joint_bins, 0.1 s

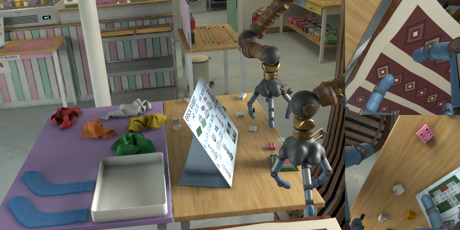R joints 24 43 -105 116 41 -98 107, 372 95 125, 1 2 -100, 97 -22 0, 130, tips 0 -79 179, 146 0 157, 0 71 179, -146 0 158. L joints 96 80 -114 94 77 -67 -6, 451 706 158, 0 0 -100, -99 15 0, 53, tips 0 36 166, 146 0 158, 0 -36 166, -146 0 158. Torso joints 530. Base. Camera 859 1739 909, -2 -91 -41, -99 6 -8

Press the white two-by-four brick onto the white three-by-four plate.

143 131 117 135 127 130 127 147 128 130 128 128 128 128 128 125 128 128 128 128 128 128 128 128 128 128 128 69 128 128 128 128 128 128 128 128 128 128 128 128 127 128 128 128
